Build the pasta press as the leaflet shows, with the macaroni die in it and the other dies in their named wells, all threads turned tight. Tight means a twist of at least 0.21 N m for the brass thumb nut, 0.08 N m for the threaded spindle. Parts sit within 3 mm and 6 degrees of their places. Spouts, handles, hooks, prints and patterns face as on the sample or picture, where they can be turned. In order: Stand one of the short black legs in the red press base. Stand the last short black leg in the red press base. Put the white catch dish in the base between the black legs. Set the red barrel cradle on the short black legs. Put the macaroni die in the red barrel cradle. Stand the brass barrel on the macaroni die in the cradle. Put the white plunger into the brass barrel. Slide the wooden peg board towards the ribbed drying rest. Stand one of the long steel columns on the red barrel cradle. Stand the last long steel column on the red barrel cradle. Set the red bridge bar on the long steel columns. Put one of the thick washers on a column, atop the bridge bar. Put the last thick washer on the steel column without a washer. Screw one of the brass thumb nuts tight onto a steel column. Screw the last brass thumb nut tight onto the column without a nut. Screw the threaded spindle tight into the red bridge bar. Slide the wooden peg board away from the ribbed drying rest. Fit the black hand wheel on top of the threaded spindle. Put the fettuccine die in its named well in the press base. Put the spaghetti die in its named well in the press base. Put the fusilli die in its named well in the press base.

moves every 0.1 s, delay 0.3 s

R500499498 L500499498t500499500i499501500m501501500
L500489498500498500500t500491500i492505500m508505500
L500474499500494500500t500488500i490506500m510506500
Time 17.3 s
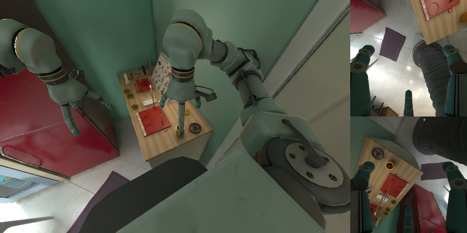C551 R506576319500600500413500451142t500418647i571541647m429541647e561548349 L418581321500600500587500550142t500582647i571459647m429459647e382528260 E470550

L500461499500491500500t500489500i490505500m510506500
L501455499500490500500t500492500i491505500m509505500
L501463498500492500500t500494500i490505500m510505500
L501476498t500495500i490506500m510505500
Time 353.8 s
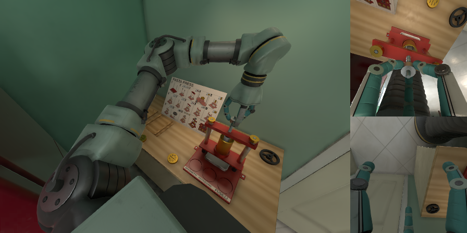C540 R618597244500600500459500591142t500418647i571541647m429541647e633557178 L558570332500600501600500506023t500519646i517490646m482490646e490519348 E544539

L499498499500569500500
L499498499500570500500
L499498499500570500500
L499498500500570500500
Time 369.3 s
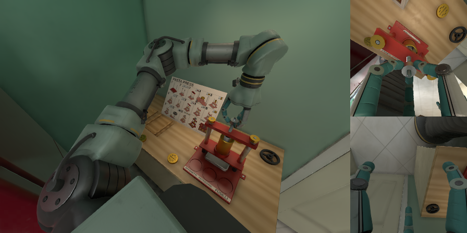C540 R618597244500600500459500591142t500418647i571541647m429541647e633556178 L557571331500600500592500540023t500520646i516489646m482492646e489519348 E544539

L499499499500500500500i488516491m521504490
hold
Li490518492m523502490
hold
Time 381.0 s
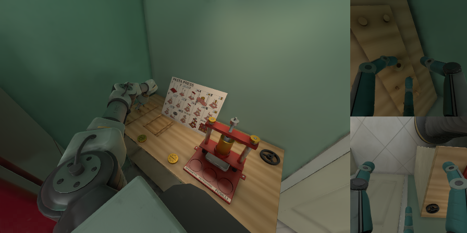C540 R618597244500600500459500591142t500418647i571541647m429541647e634557178 L428623439443577530432436535054t500535647i530483647m469483647e446558355 E544539

R500467499e500468502 L500465498e505469501
R500462498e501465502 L500461498e504466501
R500461498e501464502 L500460498e503466501
R500463498e500466502 L500462498e503468501
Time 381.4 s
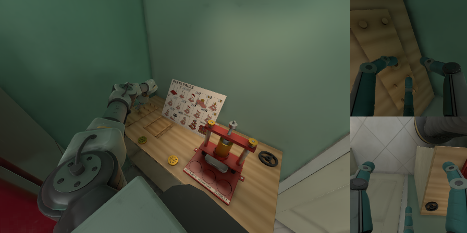C540 R618597244500600500459500591142t500418647i571541647m429541647e634558178 L427623439443577530432436535053t500535647i530483647m470483647e446560355 E544539

R500467499e500468502 L500466498e505470501
R500473499e500472501 L500472498e507474501
R500482499e500480501 L500481497e506482502
hold
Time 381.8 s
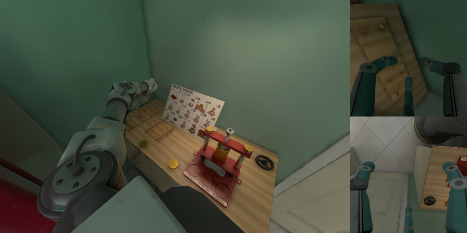C540 R618595244500600500459500591142t500418647i571541647m429541647e634557178 L428621439443577530432436535053t500535647i530483647m470483647e445558355 E544539

hold
L500497498
hold
hold
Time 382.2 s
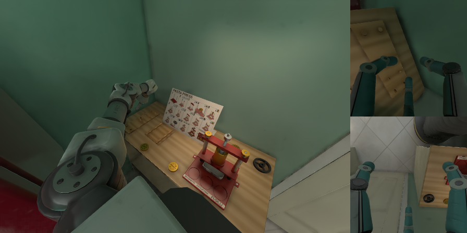C540 R618597244500600500459500591142t500418647i571541647m429541647e634557178 L427623439443577530432436535053t500535647i530483647m470483647e446558355 E544539

B500499500
B500492502
B501481505
B501467508
B501456511
B501447513
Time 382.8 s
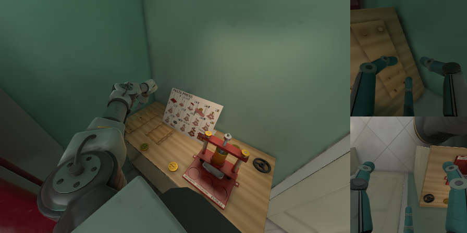C540 R618597244500600499459501591142t500418647i571541647m429541647e634556177 L428624439443577530432436535053t500535647i530483647m470483647e446558354 E544539

B502440515
B502437516
B503437516
B502440515
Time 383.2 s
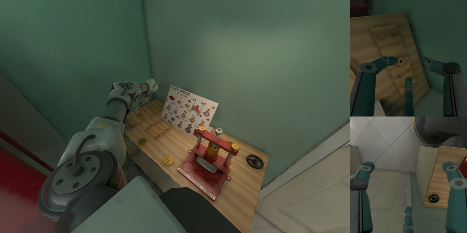C540 R619597243500600500459500591142t500418647i571541647m429541647e634557176 L429623439443577530432436535053t500535647i530483647m470483647e446557354 E544539

B502445513
B502454511
B501464509
B500476507
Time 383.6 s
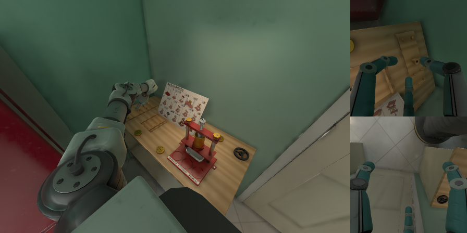C540 R618597244500600500459500591142t500418647i571541647m429541647e633556179 L427623439443577530432436535053t500535647i530483647m470483647e445558356 E544539

B500488503
B502493501
B506486501
B511473503
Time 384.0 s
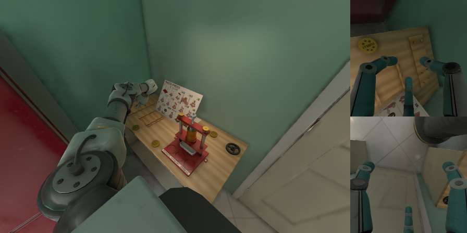C540 R617597244500600500459500591142t500418647i571541647m429541647e632556180 L427622440443576530432435535053t500535647i530483647m470483647e444558356 E544539

R506502495 B516461504
B520451504
B522444505
B523441506
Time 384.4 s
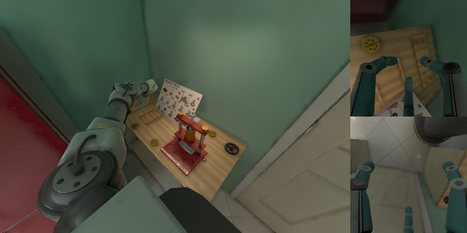C540 R619596243501600499459501591142t500418647i571541647m429541647e637556176 L429625439444577529431437536053t500535647i530483647m470483647e450558353 E544539

B523442506
B522446505
B520452505
B517459504
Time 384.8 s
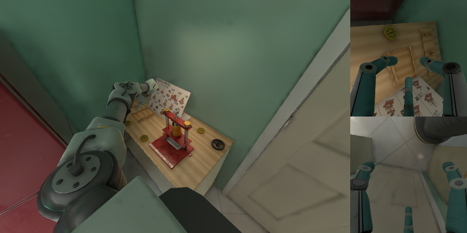C540 R618597244500600500459500591142t500418647i571541647m429541647e633557178 L428622439443576530432435535053t500535647i530483647m470483647e445558356 E544539

B512469503
B507481501
hold
hold
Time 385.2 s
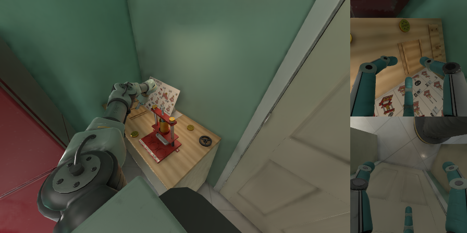C540 R617597244500600500459500591142t500418647i571541647m429541647e632556178 L427623439443576530432436535053t500535647i530483647m470483647e444558355 E544539

hold
hold
hold
hold
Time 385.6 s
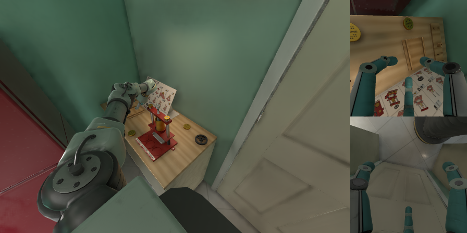C540 R617597244500600500459500591142t500418647i571541647m429541647e632556179 L426623439443577530432436535053t500535647i530483647m470483647e444558356 E544539

hold
hold
hold
hold
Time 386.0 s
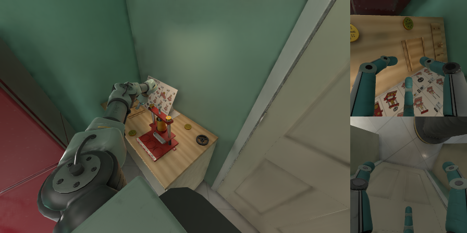C540 R618597244500600500459500591142t500418647i571541647m429541647e634556178 L428623439443577530432436535053t500535647i530483647m470483647e446558355 E544539

hold
hold
hold
L510485493499501499500t500506500i505497500m495497500
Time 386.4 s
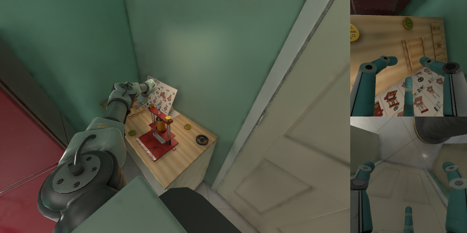C540 R618597244500600500459500591142t500418647i571541647m429541647e634556178 L427623439443577530432436535053t500535647i530483647m470483647e446558355 E544539

L520472489497502498500t500514500i512493500m488493500
L533455483496503496500t500521500i519489500m481489500
L542443478494504495500t500523500i521488500m479488500
L549435475493504494500
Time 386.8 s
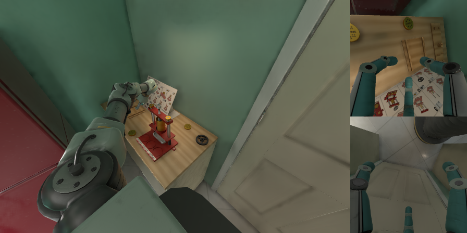C540 R618597244500600500459500591142t500418647i571541647m429541647e633556178 L428622439443577530432436536055t500536647i531482647m469483647e445557355 E544539

L552432474493504494500m492495499
L554432473493504493500
L556434473492505493500
L560441471492505493500
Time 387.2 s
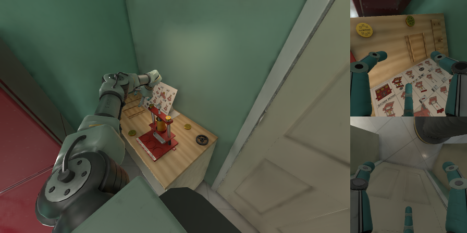C540 R618597244500600500459500591142t500418647i571541647m429541647e634556178 L440607434449581528430442542104t500560647i552470647m448471647e441546354 E544539

L565450468492506493500
L571463466493506493500
L576475464493505493500
L579486463493505493500
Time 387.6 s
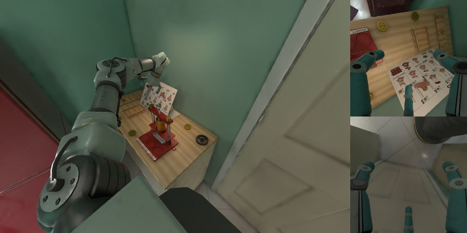C540 R618597244500600500459500591142t500418647i571541647m429541647e634556178 L458587426456587523429451550110t500563647i554469647m446469647e444534353 E544539

L580493463493505493500
L579502463494505493500
L577510463494505493500
L573524465494506493500
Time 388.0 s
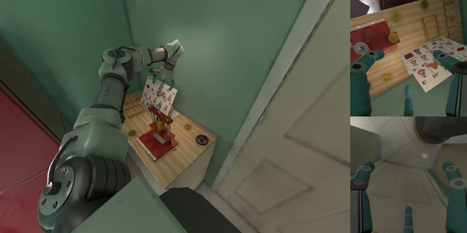C540 R618597244500600500459500591142t500418647i571541647m429541647e633556178 L482578415464591519428460557110t500563647i554469647m446469647e453526353 E544539

L567538468493507492500
L558554472493507491500
L549565476493506491500
L543572479494506491500
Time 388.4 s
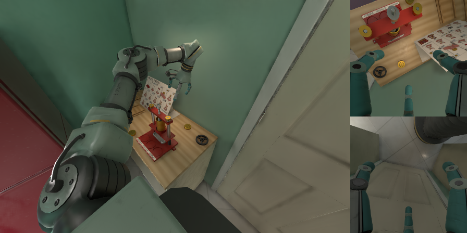C540 R618597244500600500459500591142t500418647i571541647m429541647e633556178 L507581404472595515430469564110t500563647i554469647m446469646e465527354 E544539

L539575481495506491500
L538576481495506491500
L538576481495506491500
L538576481495506491500
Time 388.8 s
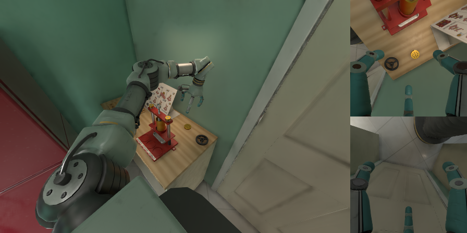C540 R618597244500600500459500591142t500418647i571541647m429541647e633556178 L525600396481598509432480571110t500563647i554469647m446469646e473539356 E544539

L538576481495506492500
L536575482496506492500
L532572483496505492500
L522563488
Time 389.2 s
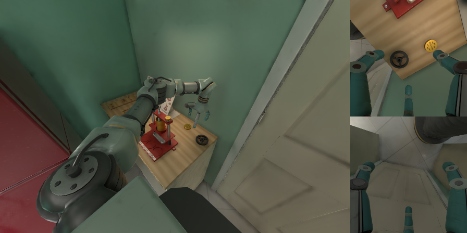C540 R618597244500600500459500591142t500418647i571541647m429541647e633556178 L538624390491599505436491576110t500563647i554469647m446469646e480555356 E544539

L512551492
L505533496
hold
hold
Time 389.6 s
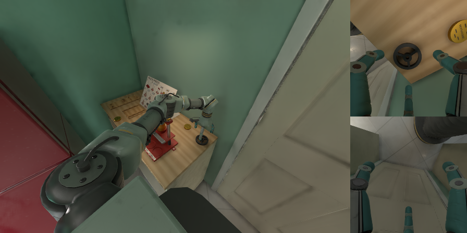C540 R618597244500600500459500591142t500418647i571541647m429541647e633556178 L548648385499600500440499580110t500563647i554469647m446469646e489570352 E544539

hold
hold
hold
hold
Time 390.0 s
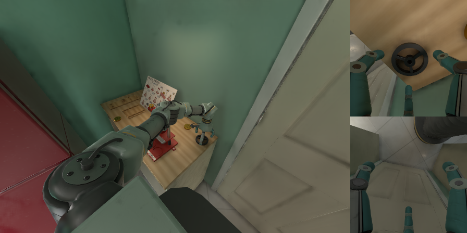C540 R618597244500600500459500591142t500418647i571541647m429541647e633556178 L550656384500600500440500580110t500563647i554469647m446469646e492576350 E544539

L498498499
L497499499
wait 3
L499507500t500495500i498501499m504502500
L498514501i497502499
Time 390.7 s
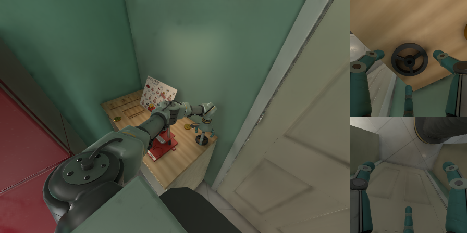C540 R618597244500600500459500591142t500418647i571541647m429541647e633556178 L550656384500600500440500580110t500563647i554469647m446469646e492576350 E544539

L498520501500501500500i497502500
L498519500t500497500i496502500m505503500
L499513500t500489500i485508500m515509500
Lt500501500i496502500m504502500
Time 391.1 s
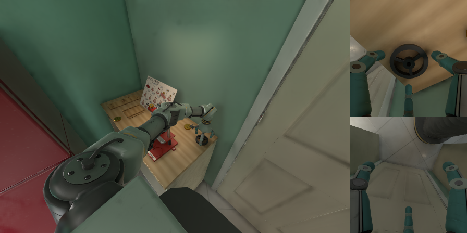C540 R618597244500600500459500591142t500418647i571541647m429541647e633556178 L550659385500600500440500580103t500559647i552470646m449470646e492577349 E544539

Lt500503500i502499500m497498500
Li506496500m492495500
Lm494497500
Li502499500m496498500
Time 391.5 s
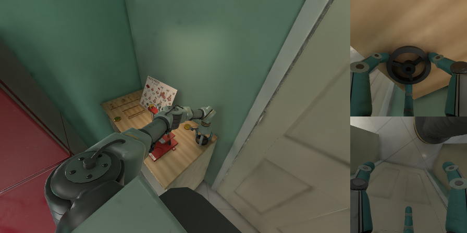C540 R618597244500600500459500591142t500418647i571541647m429541647e633556178 L550664385500600500441500581089t500554647i545474647m456475647e495580347 E544539

Lt500494500i496502500m503502500
Lt500487500i490506500m510506500
Li490506500
Lt500502500i500501500m501500500
Lt500492499i485509498m514508498
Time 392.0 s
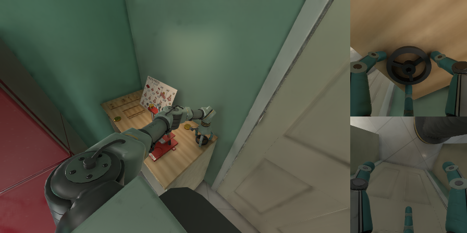C540 R618597244500600500459500591142t500418647i571541647m429541647e633556178 L550664385500600500441500581099t500557647i550471647m450471647e495580347 E544539

Lt500478495i469519491m530517492
L498496498t500467492i458524484m541524485
L498484498m540522485
L496467499500499500500t500469492
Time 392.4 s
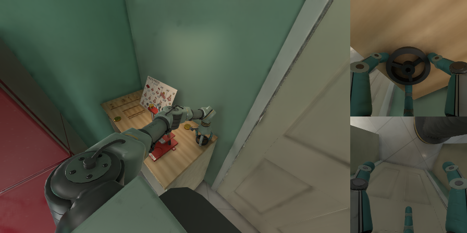C540 R618597244500600500459500591142t500418647i571541647m429541647e633556178 L550664385500600500441500581086t500551647i544475647m455475647e495580347 E544539

L491447500500495499500
L483433500500490499500
L476424500500486500500
L471420500500483500500
